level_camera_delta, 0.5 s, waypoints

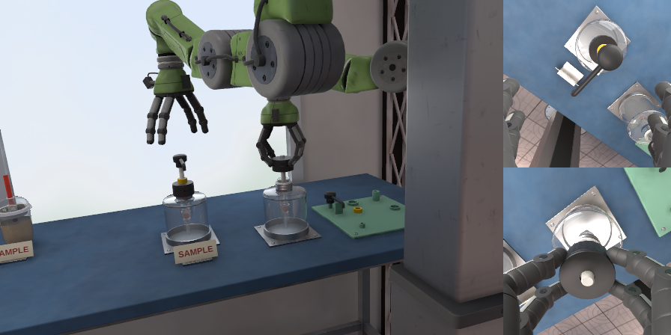R 62 231 1014, 0 100 0, 95 0 -30, 36, tips 19 -26 147, 18 26 146, -18 27 146, -18 -26 146. L -183 138 965, 1 100 0, 55 0 83, 126, tips 18 74 147, 18 -74 147, -18 -74 147, -18 74 147. Base. Camera 424, -2 24 97, 100 7 0

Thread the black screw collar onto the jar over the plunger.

R500513499500500500486t500509498i500487497m500488496r500513497 L500500500 B500500500
